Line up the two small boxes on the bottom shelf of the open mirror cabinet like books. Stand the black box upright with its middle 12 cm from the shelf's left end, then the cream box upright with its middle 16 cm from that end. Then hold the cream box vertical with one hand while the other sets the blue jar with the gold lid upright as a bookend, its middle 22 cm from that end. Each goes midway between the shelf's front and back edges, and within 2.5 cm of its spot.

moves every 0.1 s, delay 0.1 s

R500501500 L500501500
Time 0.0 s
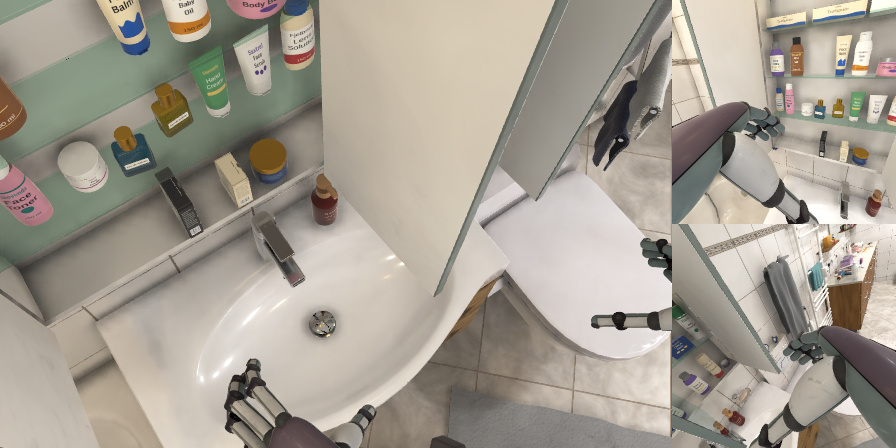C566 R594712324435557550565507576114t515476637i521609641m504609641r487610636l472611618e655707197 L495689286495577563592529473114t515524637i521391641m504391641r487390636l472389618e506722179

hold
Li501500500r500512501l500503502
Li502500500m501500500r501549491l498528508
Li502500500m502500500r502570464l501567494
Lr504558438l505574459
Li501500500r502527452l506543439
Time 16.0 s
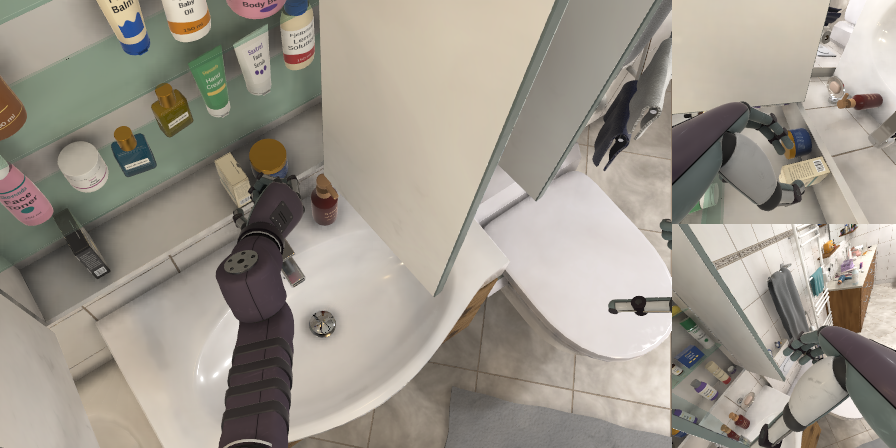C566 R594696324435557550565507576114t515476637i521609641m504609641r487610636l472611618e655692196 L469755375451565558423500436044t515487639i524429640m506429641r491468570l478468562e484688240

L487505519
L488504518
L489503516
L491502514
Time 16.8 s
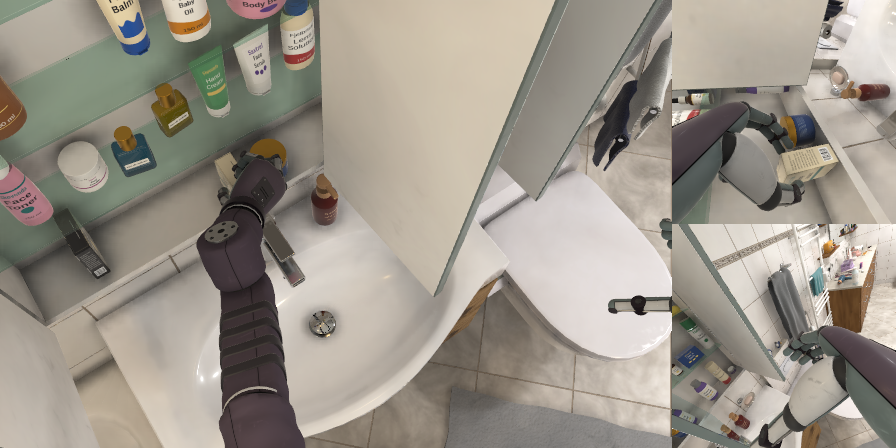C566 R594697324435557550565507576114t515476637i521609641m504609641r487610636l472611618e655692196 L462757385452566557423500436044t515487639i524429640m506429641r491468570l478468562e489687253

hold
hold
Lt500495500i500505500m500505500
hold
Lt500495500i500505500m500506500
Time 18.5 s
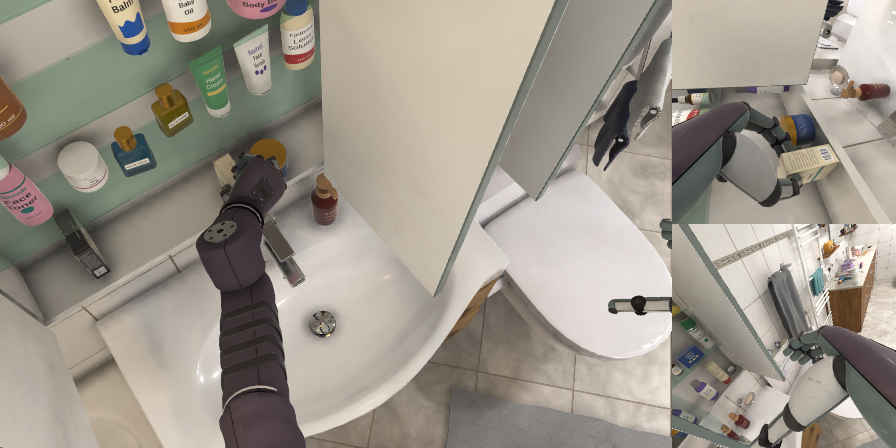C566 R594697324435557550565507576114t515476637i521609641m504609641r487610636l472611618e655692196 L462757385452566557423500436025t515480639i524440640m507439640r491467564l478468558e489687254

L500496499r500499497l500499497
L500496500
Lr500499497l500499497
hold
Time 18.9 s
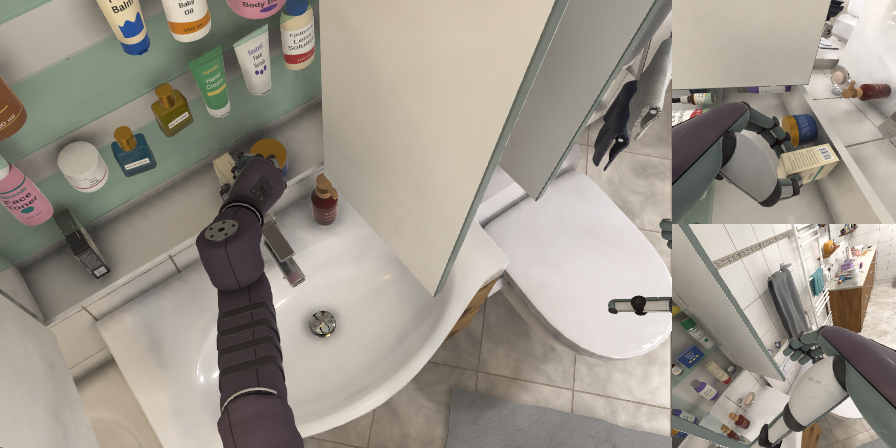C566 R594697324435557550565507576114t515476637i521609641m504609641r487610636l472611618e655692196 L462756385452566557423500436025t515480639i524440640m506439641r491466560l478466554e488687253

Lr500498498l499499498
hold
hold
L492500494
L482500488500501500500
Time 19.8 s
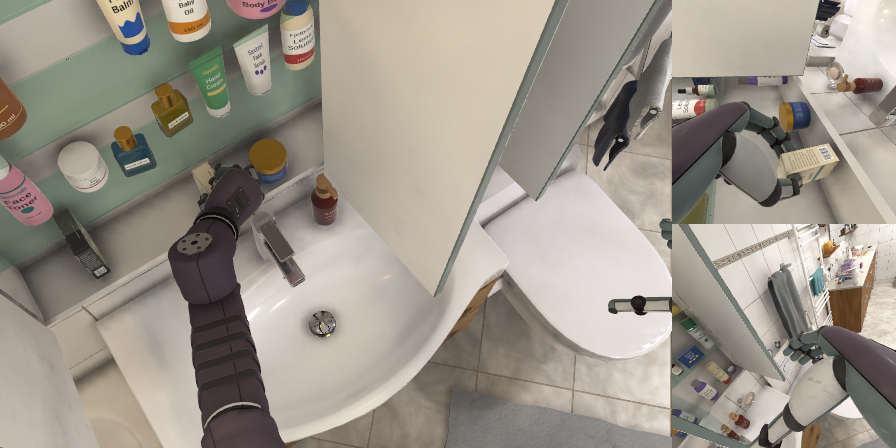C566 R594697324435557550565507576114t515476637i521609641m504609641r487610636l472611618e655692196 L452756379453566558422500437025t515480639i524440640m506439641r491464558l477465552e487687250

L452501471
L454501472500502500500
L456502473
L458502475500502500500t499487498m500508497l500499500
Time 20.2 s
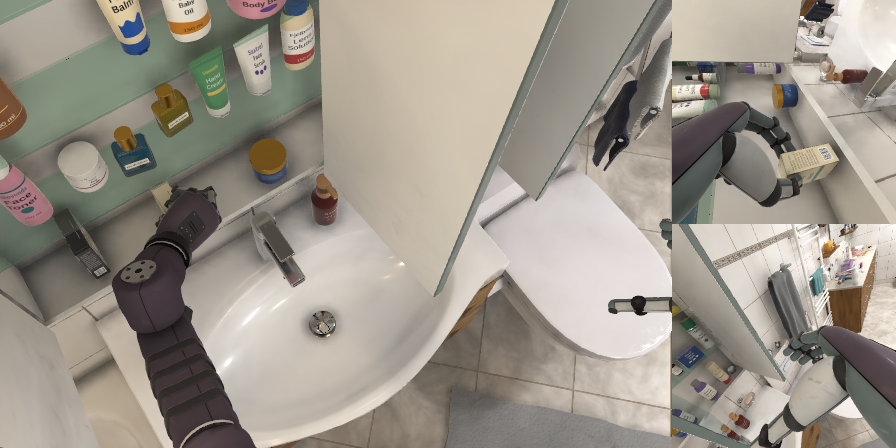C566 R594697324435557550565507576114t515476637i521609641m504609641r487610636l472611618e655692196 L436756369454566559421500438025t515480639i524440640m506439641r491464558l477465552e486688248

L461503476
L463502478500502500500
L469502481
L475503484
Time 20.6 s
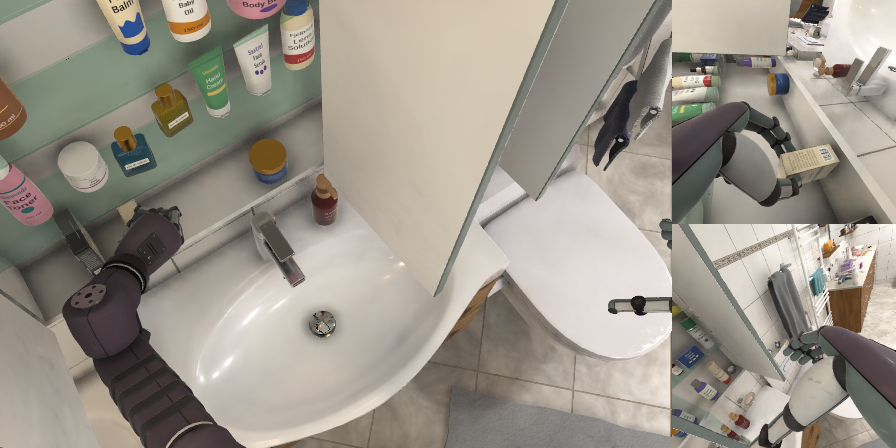C566 R594697324435557550565507576114t515476637i521609641m504609641r487610636l472611618e655692196 L423757362455566560420500440025t514480640i524440640m506439641r491464558l477464552e486688251

L484504489499500501500
L491504493
L495503497
hold
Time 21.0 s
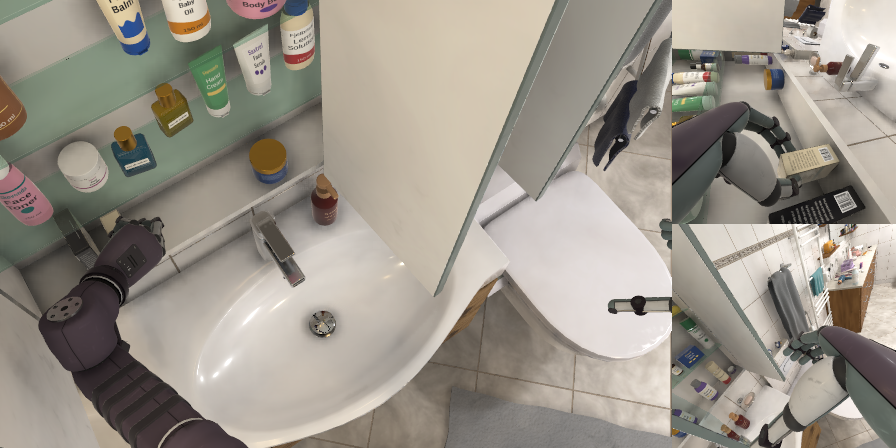C566 R594697324435557550565507576114t515476637i521609641m504609641r487610636l472611618e655692196 L418757358455566560420499441025t514480640i524440640m506439641r491464558l477464552e486688254

hold
hold
Rt499510502i501508498m500508500r500486501l499505497
Rt497515503r499483502l498497501
Rt497527504m500507500r496483501l496485507
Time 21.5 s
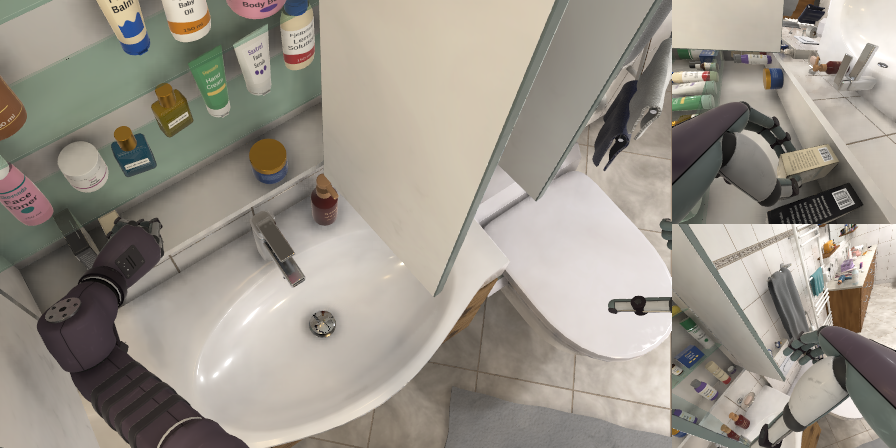C566 R594697324435557550565507576114t515478638i521611640m504612641r487606636l472612617e655692196 L417758358455566560420499441025t514480640i524440640m506439641r491464558l477464552e486688255

Rt499526502m500502500r496483500l494485507
Rt501522501r498483499l495484506
Rt502516499r501484498l496484504
Rt502513498r503484497l497484503
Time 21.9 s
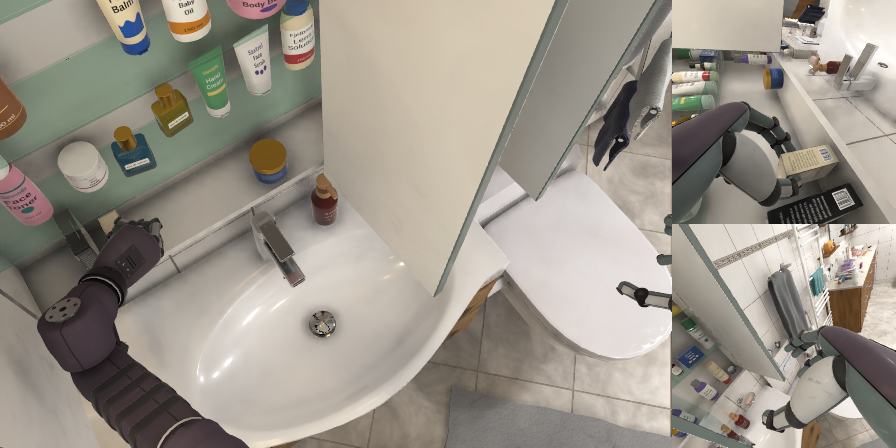C566 R594697324435557550565507576093t513510642i522617639m504618641r483581637l466592626e655692196 L417758358455566560420499440025t514480640i524440640m506439641r491464558l477464552e486688255

Rt502510498r503485496l498484502
Rr502485495l499484501
Rr502486494l501484500
Rr502486493l503485499
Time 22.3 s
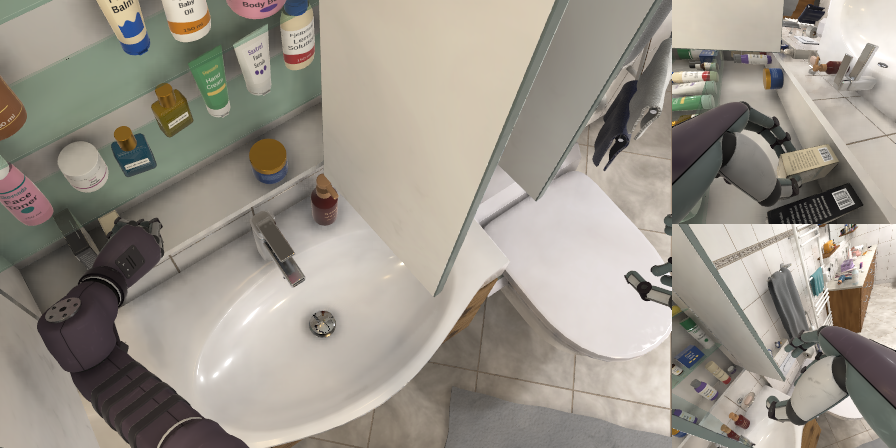C566 R594697324435557550565507576079t515523640i522617639m504618641r487561632l463569630e655692196 L417758358455566560420499440025t514480640i524440640m506439641r491464558l477464552e486688255

Rr502487492l505485498
Rr501488492l505486497
Rr501488491l505486496
Rr502489491l505487496 Lt501487497
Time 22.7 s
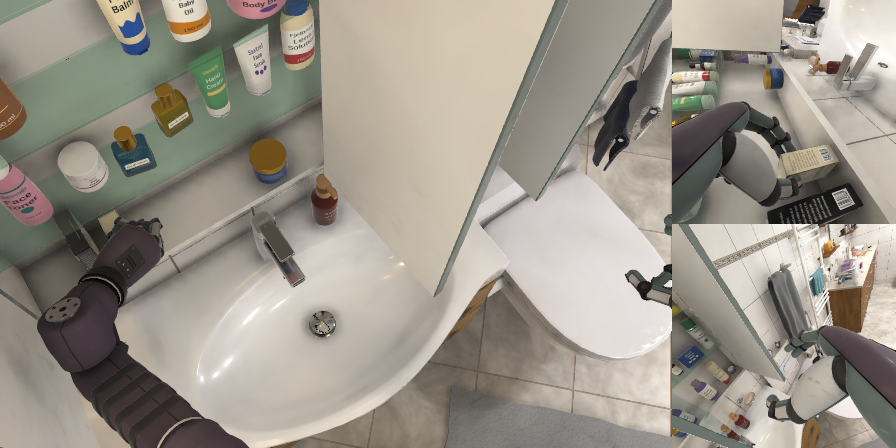C566 R594697324435557550565507576078t515524640i522617639m504618641r489543622l468548628e655692196 L417758358455566560420499440025t514480640i524440640m506439641r491464558l477464552e486688255

Rr501490490l504490496
Rr500491489
R501502500r501491489
Rr501492489l501498498
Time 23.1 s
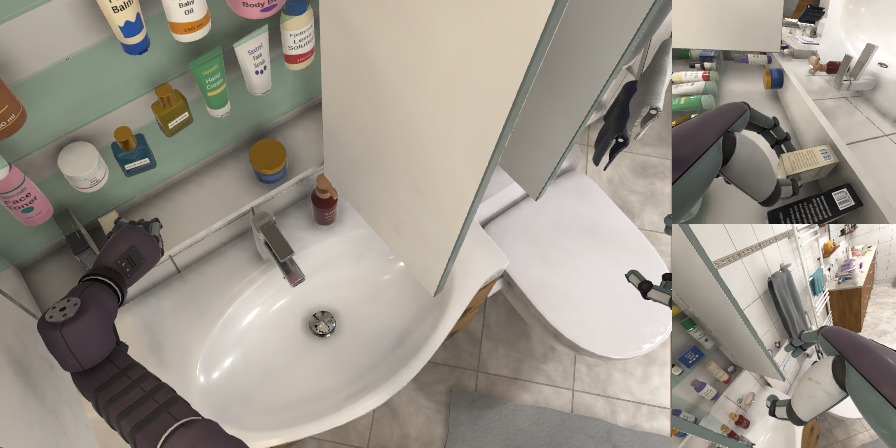C566 R594697324435557550565507576078t515524640i522617639m504618641r491529609l474534623e655692196 L417758358455566560420499440025t515480639i524440640m506439641r491464558l477464552e486688255

Rr502493489l501498498
Rr501494488l501497498
Rr501495488l501496497
Rr501496488
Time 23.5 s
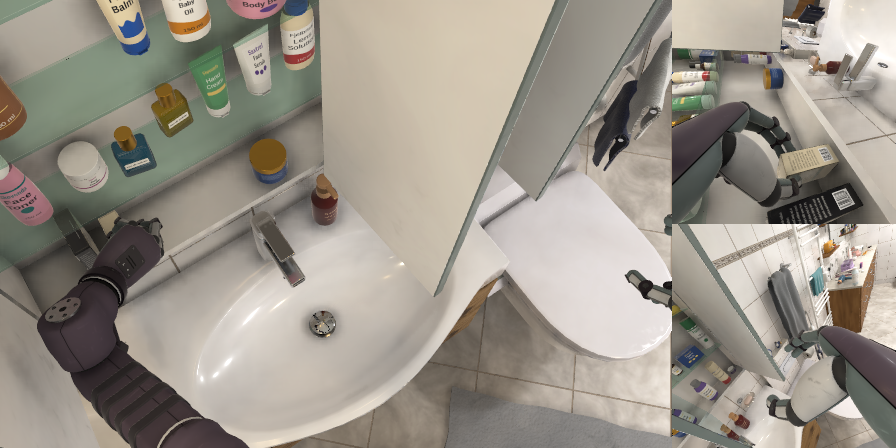C566 R594697324435557550565507576078t515524640i522617639m504618641r492519594l475531621e655692196 L417758358455566560420499441025t515480639i524440640m506439641r491464558l477464552e486688255

R495501498r501497488l501498497 Lt500493499i499502499m500504498
R487502496499500501500r500499491l502498497 Lt501500500i500501500m500501500
R473505493499500502500r500501493l502497497 Lt500502500i500498500m500498500
R458508489499499504500r499502495l502497496 Lt500504500i500496500m500496500
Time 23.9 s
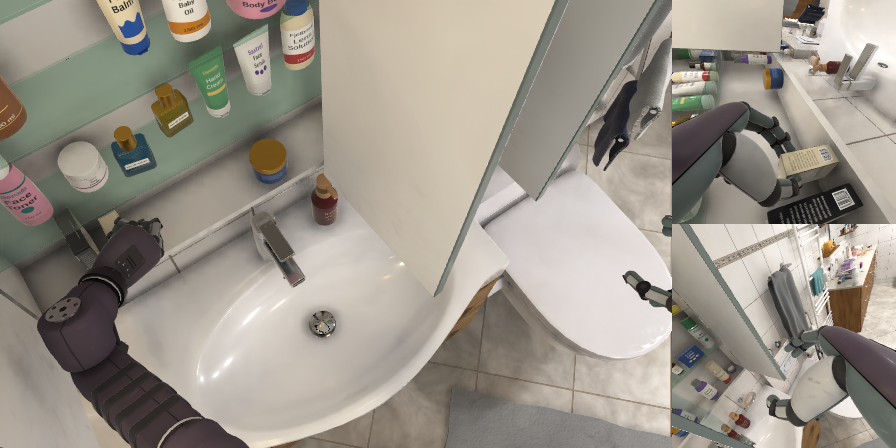C566 R593697324435557550565507576078t515524640i522617639m504618641r493515578l477527616e655692197 L417758358455566560420499441027t515481640i524440640m506439641r491464558l477464552e486689255

R447512486500499504500r500502496l502497496 Lt500507500i500491500m500490500r500502503l500501503
R440514484500498503500r500503496l501497496 L500501499t500505500i500492500m500492500r500503507l500502505
R437516484501498502500r500503496l501497496 Lt500501500r500504508l500502505
R435517484503497501500r499503496l500497496 Lr500501507l501501505
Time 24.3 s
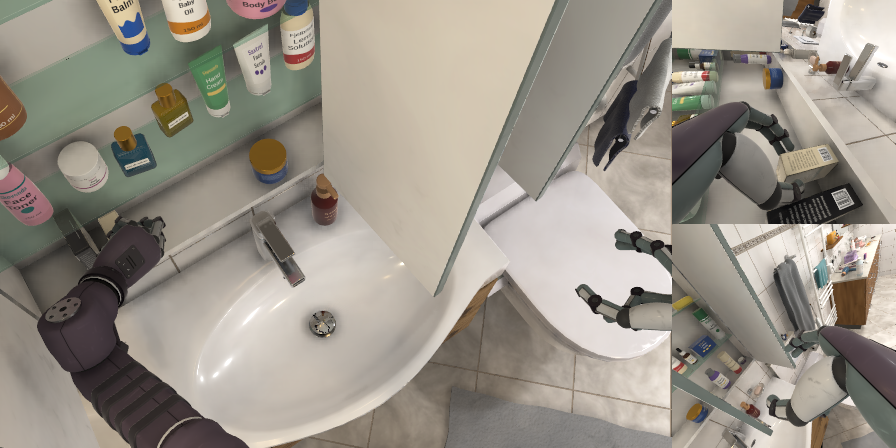C566 R577700320432555549564510576078t515524640i522617639m504618641r493518572l479523611e653690199 L417758358455566560420499440042t515487640i524432640m506430641r491466561l477465555e486689255

R435519485504497499500r499503496l500498496 Lm500501500r500501505l501502505
R435519486505496497500r499503496l500498496 Ll501502504
R435520489507495496500r500503497l501498496 Lr500500502l500501503
R434521493508494494500r500504497l501498496 Lr500500501
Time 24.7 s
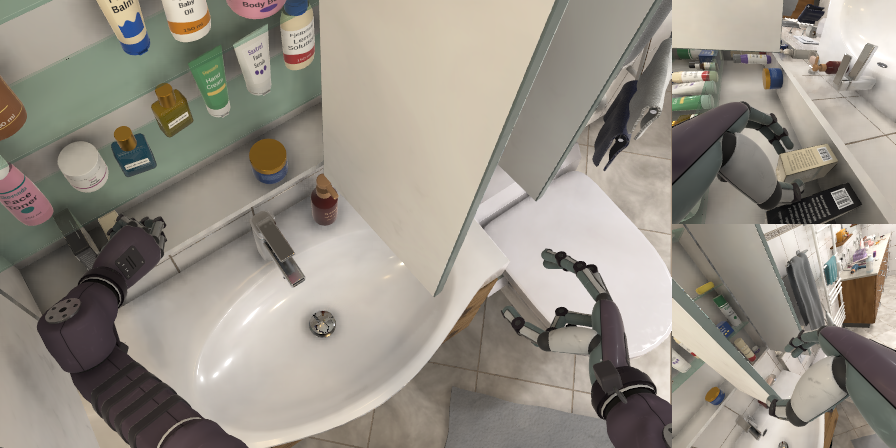C566 R555705315432554549561506579078t515524640i522617639m504618641r492523567l479519606e648686206 L417758358455566560420499440041t515486640i524430640m506430641r491468569l478468561e486688255

R435522500509493493500r500504497l501499496
R436522508509493492500r499504497l501499496
R438522516509493492500r499503498l501499496
R440522524509493493500l501499496e458497560
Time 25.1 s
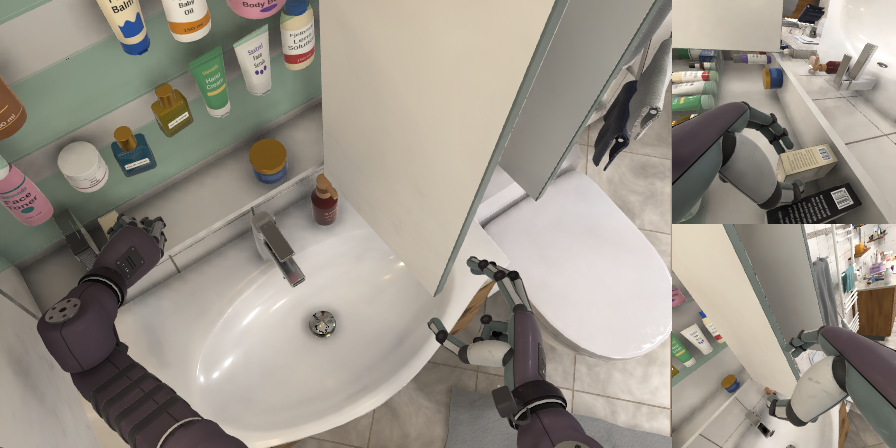C566 R533712315433555550556494583078t515524640i522617639m504618641r492528562l481517600e639682222 L417758358455566560420499440041t515486640i524430640m506430641r491468570l478468563e486688255

R443522531508494494500l500499496
R447523537508496495500l500499496
R450524541507497497500l500499496
R453524544506499499500l501500496
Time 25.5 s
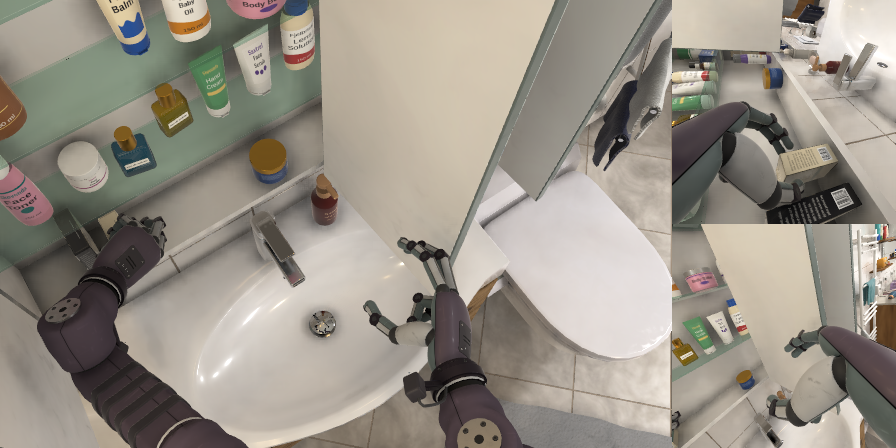C566 R514719324434556550549482585078t515524640i522617639m504618641r491529561l481516595e625682242 L417758358455566560420499440041t515486640i524430640m506430641r491468570l478468563e486688255

R456525545506500500500l501500496
R458526547505501502500l500500496
R460528548504502503500l500500496e458532553
R461528549503502504500l500500496e462540557
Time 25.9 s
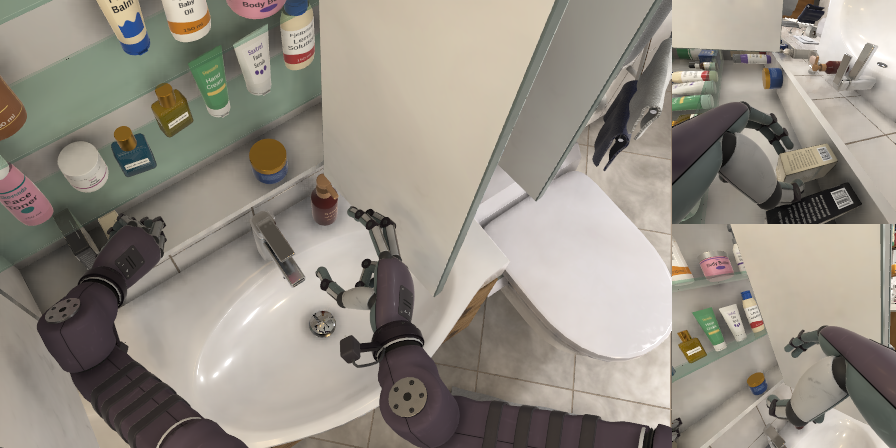C566 R498727339435554553548476584078t515524640i522617639m504618641r491529561l482516589e609688259 L417758358455566560420499440041t515486640i524430640m506430641r491468570l478468563e486688255

R464529550502503506500l500500496e465546557
R467530552500503507500l500500496e467550552
R469530553498503509500l500500496e468551545
R472530555496503510500l500501496e469551538
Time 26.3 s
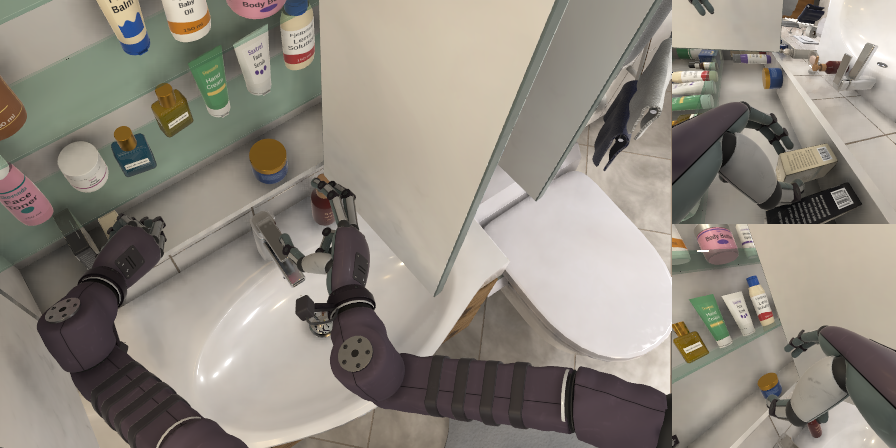C566 R485737356434549556552477582078t515524640i522617639m504618641r491529561l482516584e597702277 L417758358455566560420499440041t515486640i524430640m506430641r491468570l478468563e486688255

R477529556494502511500l500501496
R482528556492501512500l500501496
R487524550491501511500l500501496
R492518540492500510500l500501496
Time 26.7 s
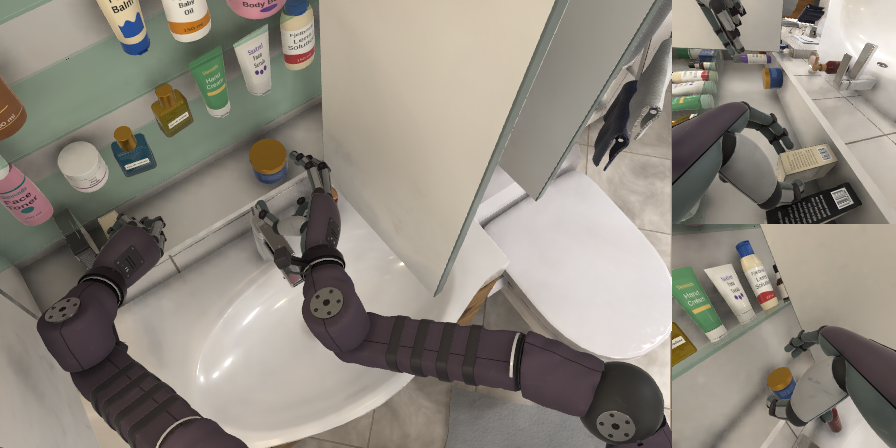C566 R475746374430545555556488582078t515524640i522617639m504618641r491529561l482517578e586718288 L417758358455566560420499440041t515486640i524430640m506430641r491468570l478468563e486688255

R496511527494500507500l500501496
Rl500501496
Rl500502496
Rl500502496
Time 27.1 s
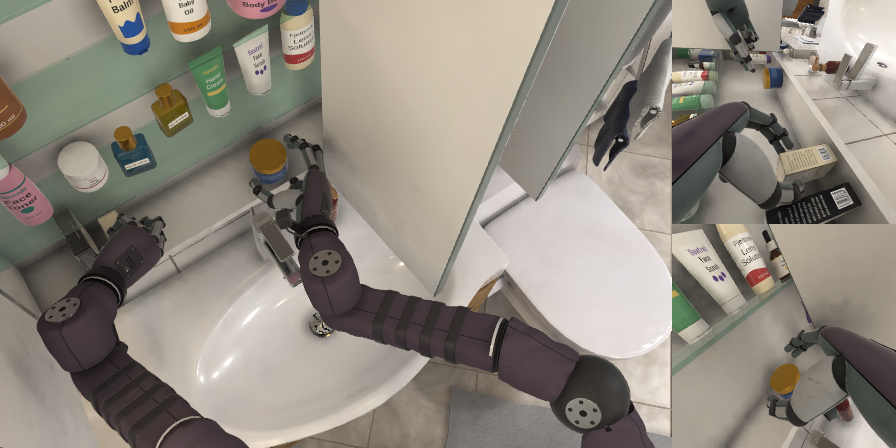C566 R473751385426543551557499582078t515524640i522617639m504618641r491529561l482518573e582727292 L417758358455566560420499440041t515486640i524430640m506430641r491468570l478468563e486688255

Rl499502496
Rl499502496
Rl499502496
Rl500502497
R502499499l500502497 L502499499
Rl499503497
Rl499503497
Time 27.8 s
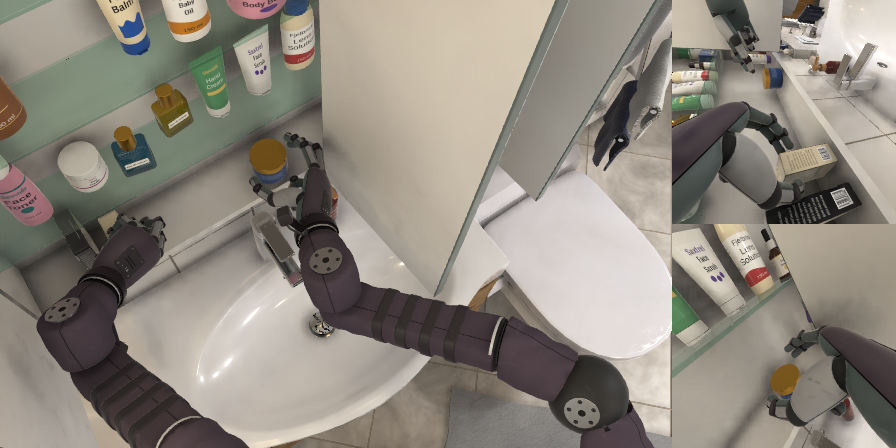C566 R473751385426543551557500582078t515524640i522617639m504618641r491529561l481523564e582727292 L417758358455566560420499440041t515486640i524430640m506430641r491468570l478468563e486688255

Rl499503497
R501499499l499503497
Rl499503497
Rl499503497
R501501499l500501498 Lt500495500i500504500m500505500
R501507503501500501500l500501499
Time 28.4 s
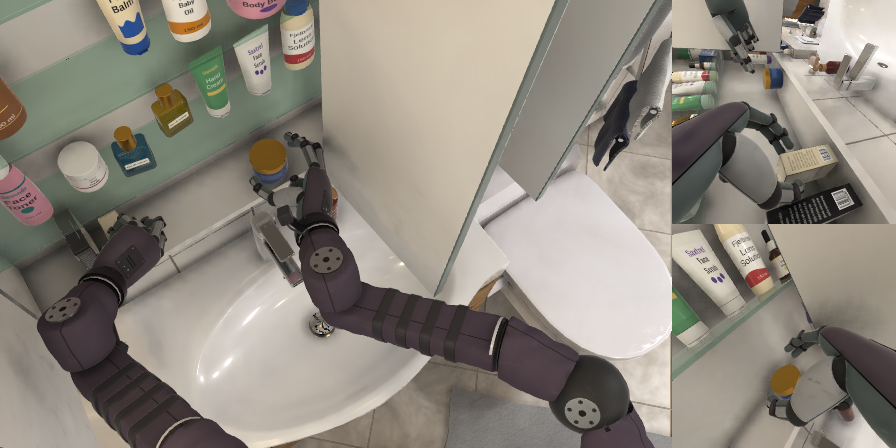C566 R473751385426543551557500582078t515524640i522617639m504618641r491529561l479529558e582727292 L417758358455566560420499440041t515486640i524430640m506430641r491468570l478468563e486688255

R500514507501500502500 Lt500495500i500504500m500505500
R500522513502500503500e499524512 Lt500496500i500504500m500505500
R499527515502500503500e500535517 Lt500496500i500504500m500505500
R499529515502500503500e502543520 Lt500501500i500504501m500502500
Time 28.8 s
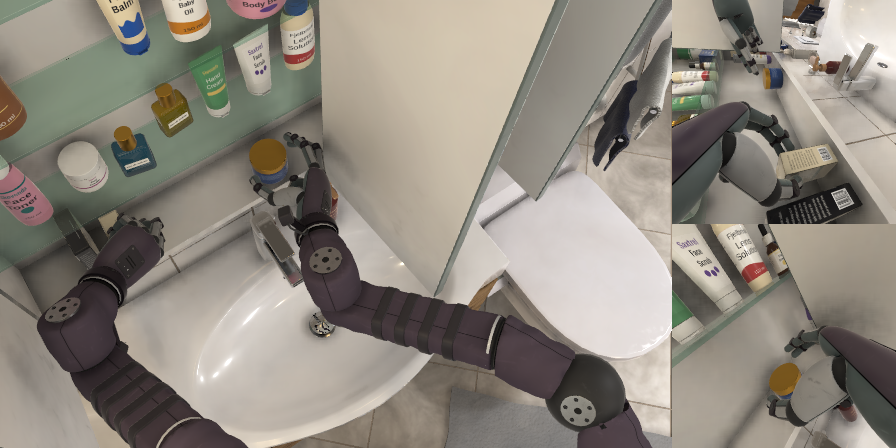C566 R472754387425541551557500582078t515524640i522617639m504618641r491529561l479530557e581730293 L417758358455566560420499440030t515481640i524435640m506436641r491468570l478468563e486688255

R498527512502500504500e502543518 Li500504501m500500499
R498523509503500504500e501538514 Li500505500
R498519505e501530509 Lt500499500i500501500m500501500
R499512502e500519505 Lt501492499i499503499m500504499r500500499l500500499
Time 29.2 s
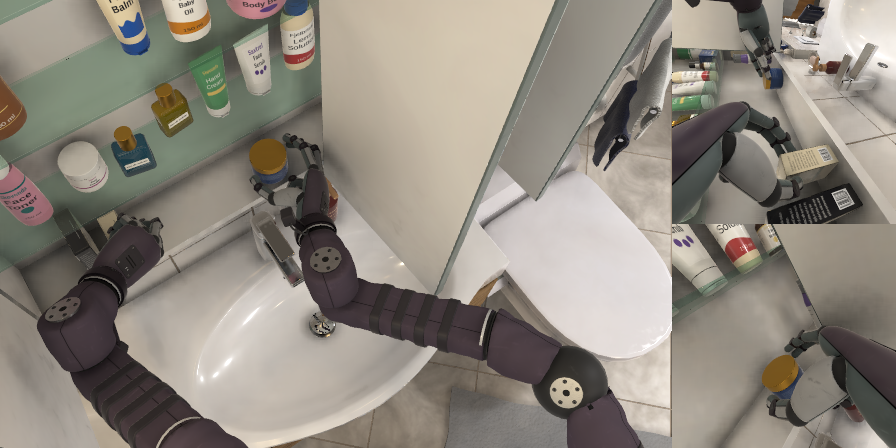C566 R471763392424538552557500582078t515524640i522617639m504618641r491529561l479530557e582743299 L417758358455566560420499440029t515483640i524440641m506438640r491468570l478468563e486688255

Lt501485498i499505498m500507498r500500496l500500497
Lt501482496i499508497m500508497
Lr500500496l500499497
Lt502483496i499509497m499509497r500499496l500499497
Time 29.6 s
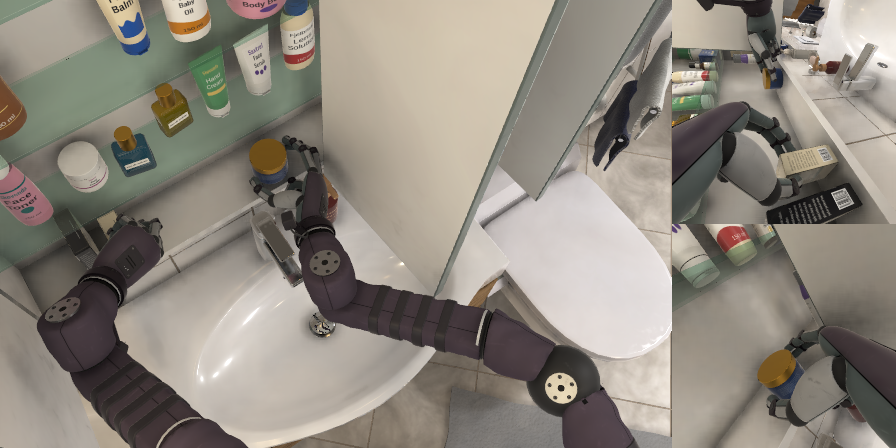C566 R471766393423536553557500582078t515524640i522617639m504618641r491529561l479530557e582748301 L417758358455566560420499440025t515480640i524440641m507439640r491468567l478468560e486688255

Ll500499497
Rt500510499i499492502m500492501 Lr500499497l500499497
Rt500514497 Lr500499497l500499497
Rt501514497i499493502m500492501
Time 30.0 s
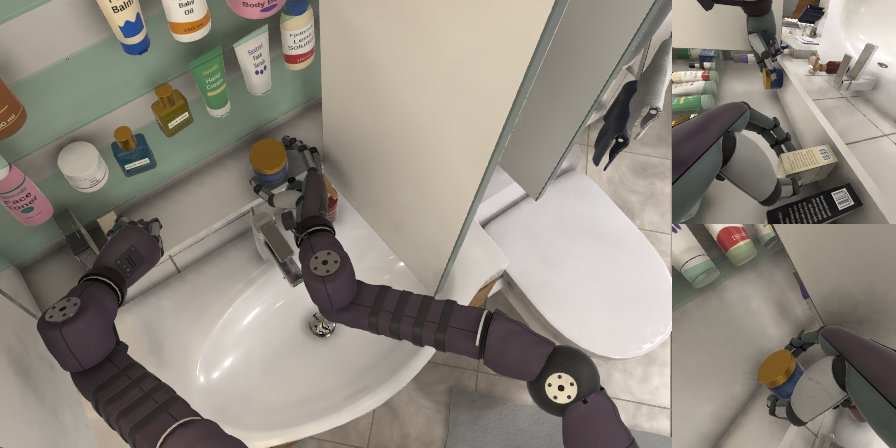C566 R471766393423536553557500582074t515526640i522615639m504616641r491529561l479530557e582748301 L417758358455566560420499440025t515480640i524440641m506440641r491467562l478467556e486688254

Rt501512498i500495501m500493501 Li498509497r500499497l500499497
Rt502513497i500494501m500493500
Rm500492500
Rt500512496 Lt501484497r500498499l499499499
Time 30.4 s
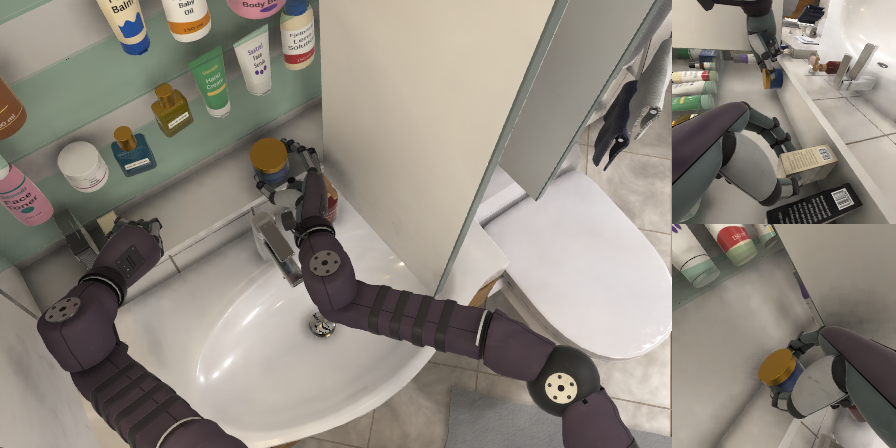C566 R471766393423536553557500582058t516536639i521610640m504609642r491529561l479530557e582748301 L417758358455566560420499440025t515480640i524440641m506440641r491465559l478465553e486688254

Rt499512496m500493501
hold
hold
R502498499
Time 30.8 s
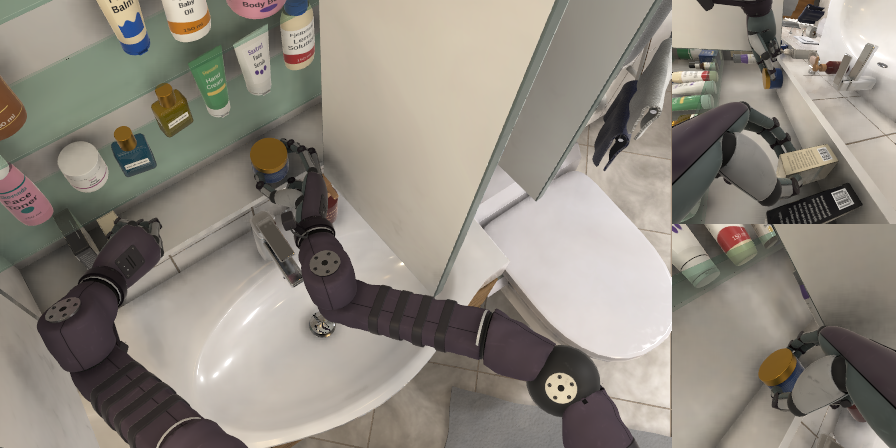C566 R471766393423536553556500583058t515537638i521610640m504610642r491529561l479530557e582748301 L417758358455566560420499440025t515480640i524440641m506440640r491463558l477464552e486688254

R502496499
R502495500
R502494499
hold
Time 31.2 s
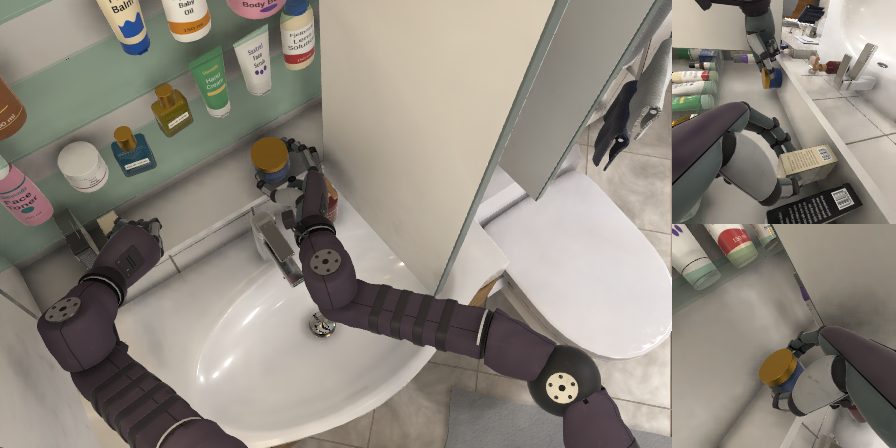C566 R471765393423536553557500582058t514537638i521610640m504610642r491529561l479530557e582748300 L417758358455566560420499440025t515480640i524440641m506440640r491463558l477464552e486688254

R501497499
hold
Lt500483496
hold
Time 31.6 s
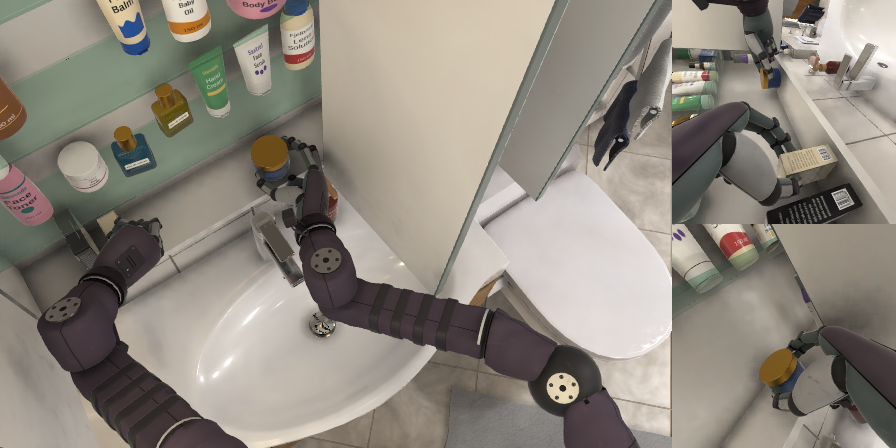C566 R471764393423536553557500582058t514537638i521610640m504610642r491529561l479530557e582747300 L417758358455566560420499440025t515480640i524440641m506440640r491463558l477464552e486688254

hold
R493499493500497500500
R485499488500494500500
R473499480500490500500
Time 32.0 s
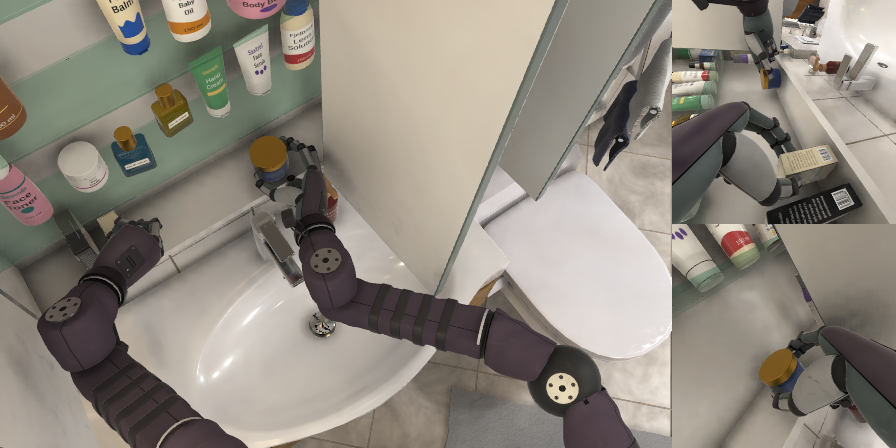C566 R470764392422536551555500583058t514537638i521610640m504610642r491529561l479530557e582747300 L417758358455566560420499440025t515480640i524441641m506440641r491463558l477464552e486688254

R465500475501487500500
R460499471501485501500
R458499470501484501500
R458500470500485500500
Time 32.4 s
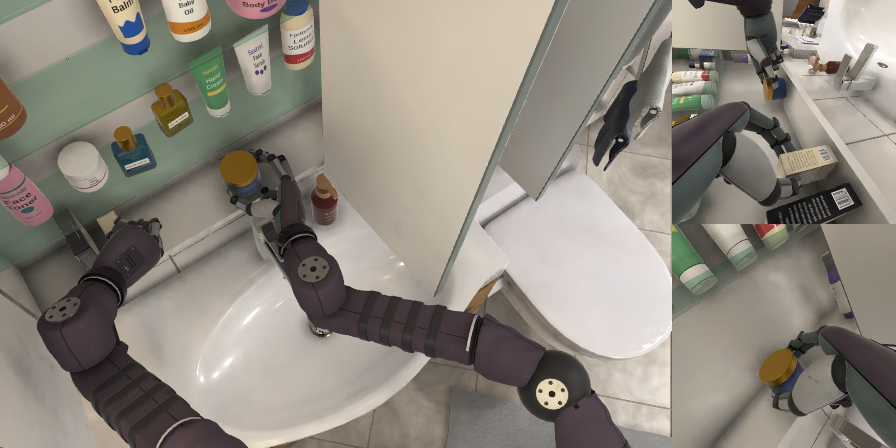C566 R457764384415536540542500591058t514537638i521610640m504610642r491529561l479530557e578748299 L417758358455566560420499440025t515480640i524441641m506440641r491463558l477464552e486688254

R460500472500486500500
R462500473500487500500
R464501475501488500500
R465501476500489500500
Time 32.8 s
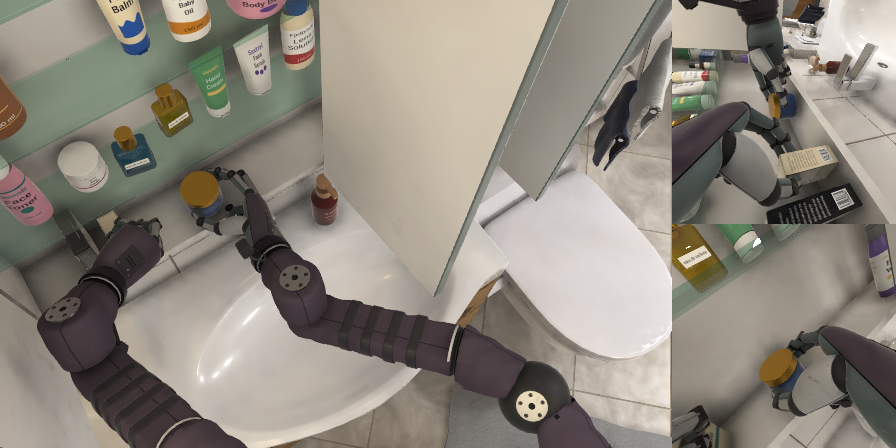C566 R443764374410536525527500596058t514537638i521610640m504610642r491529561l479530557e571750295 L417758358455566560420499440025t514480640i524441641m506440641r491463558l477464552e486688254

R466501477501489500500
R471501480500492500500
R478502484501495501500
R486503489
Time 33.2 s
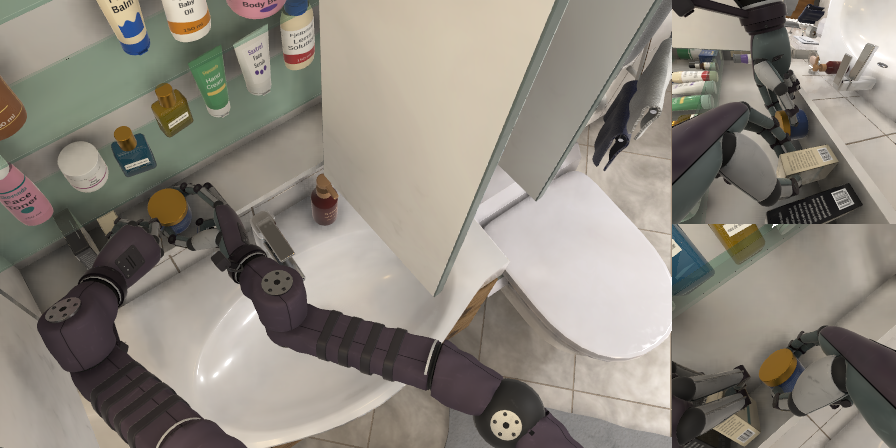C566 R432765367408536515516500599058t514537638i521610640m504610642r491529561l479530557e563753290 L417758358455566560420499440025t514480640i524441641m506440641r491463558l477464552e486688254

R492504493
R497503496500500500500
hold
hold
